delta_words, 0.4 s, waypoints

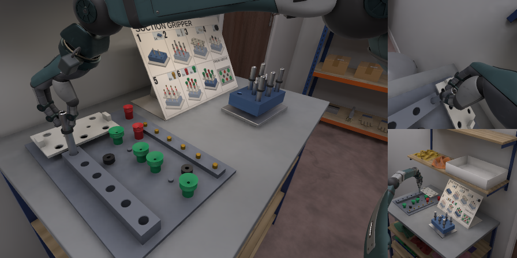R -255 242 396, 0 100 0, -97 0 22, 9, tips 15 33 124, 24 57 125, 6 55 126. Base. Camera 365, 3 54 84, 100 -5 0

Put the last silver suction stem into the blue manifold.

R right 38 up 19 away 26 cw 2 close 9t500507498i499496499m500496498
